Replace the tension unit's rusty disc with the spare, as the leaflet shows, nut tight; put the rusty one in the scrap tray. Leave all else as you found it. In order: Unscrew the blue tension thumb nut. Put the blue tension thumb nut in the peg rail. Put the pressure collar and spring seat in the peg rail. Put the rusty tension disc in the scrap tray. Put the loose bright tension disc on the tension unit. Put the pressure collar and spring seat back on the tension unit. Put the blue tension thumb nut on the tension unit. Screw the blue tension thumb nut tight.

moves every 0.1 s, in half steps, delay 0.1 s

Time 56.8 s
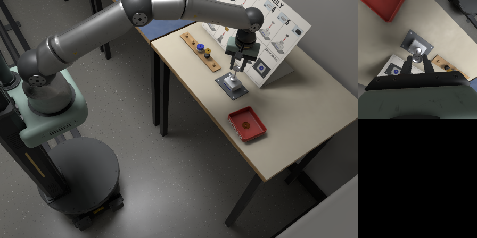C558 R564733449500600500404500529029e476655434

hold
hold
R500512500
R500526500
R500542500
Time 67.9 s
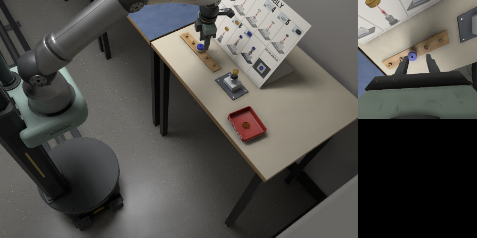C558 R535745492500600500524500403047e470649442

R494512507
hold
hold
hold
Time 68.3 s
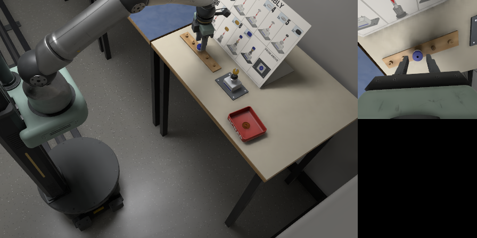C558 R533748495500600500530500405047e471650443

R502508499500500500497
R502514499500500500496
R500518500
R500518500499500498497
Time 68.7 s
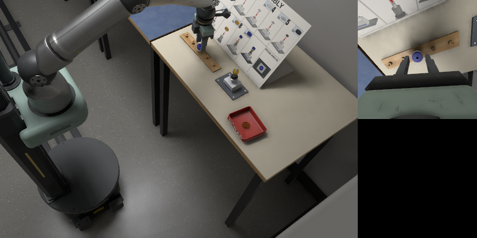C558 R533750495499600500530500405043e472651443

R500514500
R500508500
hold
hold
